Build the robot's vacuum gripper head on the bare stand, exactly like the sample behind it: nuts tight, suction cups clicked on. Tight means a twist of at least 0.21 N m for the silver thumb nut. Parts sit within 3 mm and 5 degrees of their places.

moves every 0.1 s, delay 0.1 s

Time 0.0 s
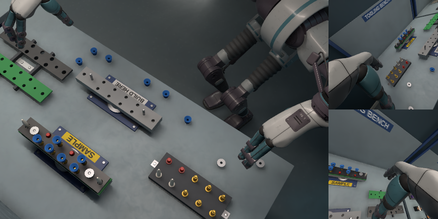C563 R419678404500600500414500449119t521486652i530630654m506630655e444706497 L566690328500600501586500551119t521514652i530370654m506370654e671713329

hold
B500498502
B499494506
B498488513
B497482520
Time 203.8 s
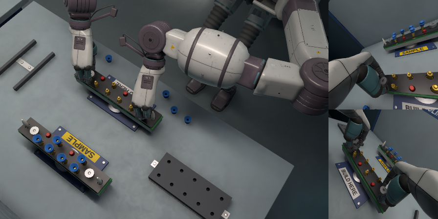C563 R439736408498600501493501400011t521536653i523581655m509554592e409690542 L486738376499600501508499600014t522466653i523418655m509446591e600681363

R500500500499495499500t501513496i502487496m500499496e500500502 L500499500499495499500t502472491i504526491m500500496e493484505
R501500500500516499500t501518494i503482494 L501498500499516499500m500500496
R502500500500532500500t501520494i503479493m500500496 L501499500500532499500i504525492m500500496
R501500500500541500500t502520494m500500496e501494486 L501499500500541500500i504524492m500500496
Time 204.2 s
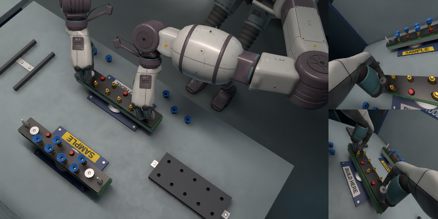C563 R439737408500600500489500401008t521538652i524579654m509553589e409691543 L486739376500600500512500599008t521462652i524422654m509446587e596676365

R501499500500545501500t504522493i504478492m500500496 L501499500500544500500t504477493i504522493m500500496
R500499500500546501500i504479493m500500496 L501500499500545500500t504479493i503520493m500500496
R500499500500546501500t504520494m500500496e506485461 L501500499501546501500t503481494i502518494m500500496e543519498
R500499499501545501500i502480494m500500496 L501500499502546501500t503482495i501516495m500500496
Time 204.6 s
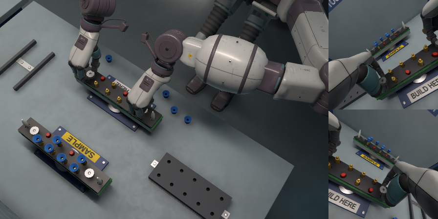C563 R439737408501600500433500426007t520538652i524578654m509554585e410688536 L486738376501600499568500574008t521462653i524422654m509446582e613682362

R500499499501543502500t504519494m500500496e510487454 L501501499502543501500t503484496i502515496m500499497
R500499499501541502500t505518495i502483495m500501497 L501501499501540501500t502485496i502514496
R500499500501529502500t504517495i502484495m500501498e509491468 L500501499501528501500i502513496
R500499499502514501500t503514496i502488496 L500501499501514501500t501488497i502511497
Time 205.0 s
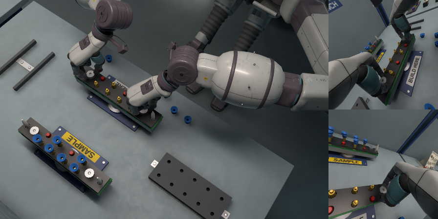C563 R439737408501600499403500477008t521538653i523578654m509554580e413684519 L486738376500600499597501523009t522462653i523421655m509445579e624688362

Rt501506499i501495499 L500501500501505500500t500495499i501504499
R499499500501502500500t500499500i500499500m500499501 L500501500501502500500t499500500i500499500
Ri500501500 L500501500501501500500
Lt500501500i500499500
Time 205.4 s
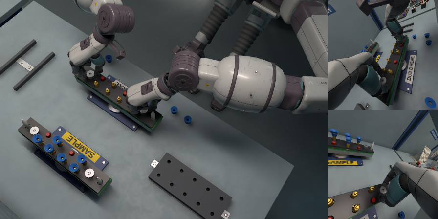C563 R439736408500600500401500484011t520536653i523579655m509554580e414682515 L486738376499600500599501515011t522464653i523420655m509445579e625690362

R500500500500489500500t501500500i500501500 L500501499500489500500
R500500500500473500500t501499500i500502500 L500501499500473500500t500502500i499498500
R500500501500462500500e490507539 L499501501500462500500t500502500i499498500
R499500501499457500500 L499500502500457500500t500502500
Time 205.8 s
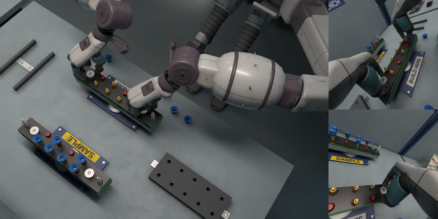C563 R439736408500600501408500461012t521535653i523581655m509554581e413684519 L486738375499600501592500539013t522465653i523419655m509445579e625689362

R499501500499455499500e491513546 L499500501499454500500t500502500i499498500
R499502500499455498500e494509543 L499500500499454500500i500499500m500501502
R499500501499455498500i499501500m500500504 L499499500498455500500t499500500i500499500m500501505
R500500501499456499500t500503500i500497500m500500512e496511529 L499499500498457499500t499496500i500503500m500501514e453486504
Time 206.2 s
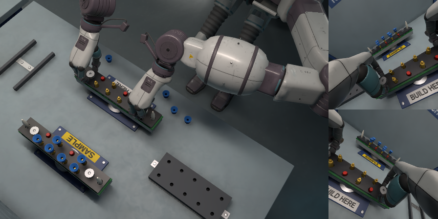C563 R439736408499600501449501414013t521534653i523582655m509554581e410687535 L486738376499600502551499586016t522467653i523417655m509445580e613684362

R500501501499458499500i500498500 L499500501499458499500t499495500
R499500499499465498500t501512497i502488497m500501505e498509511 L499499501499465499500i501504500e460482508
R499500499499479498500t502520494i503479493m500501497 L499499500499479499500t501498500i500501500e475480508
R500500500499498499500t502524492i504476492m500500496 L500499500499497499500t503489497i502511497m500500498e494484505
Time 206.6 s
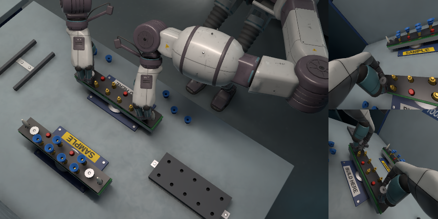C563 R439736408499600500501500400010t522537653i523580654m509554591e409691543 L486738376499600501500499600012t520464653i523419655m509446593e597679364

R501500500500519499500m500500496 L501500500499518499500t504479494i503519494m500501496e517495499
R501500500500533499500t502523492m500500496e501494494 L501500499500533499500i503520494e532511494
R501499500500541500500t502523493m500500496 L501500499500541500500t501482494i502517494m500500496
R500500500500544501500t502522493m500500496 L501500499500544500500t501481494i503518494m500500496
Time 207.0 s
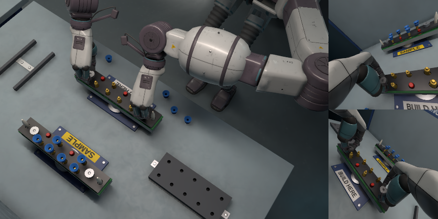C563 R439737408500600500471500404008t521538652i524579654m509554585e409689543 L486739376501600500529499596008t523462653i524421654m509447589e601677364

R500500499500546501500 L501500499500546500500t500482494i503517495m500500496e546514497
R500499499500547501500t502520494i503480494m500500496 L501500499501547501500t500481494i503518495m500500496
R500499499501545501500i503481494e509485455 L500501498501545501500m500500496
R500500499502541501500t502519494i503482494m500501497 L500501498501542501500
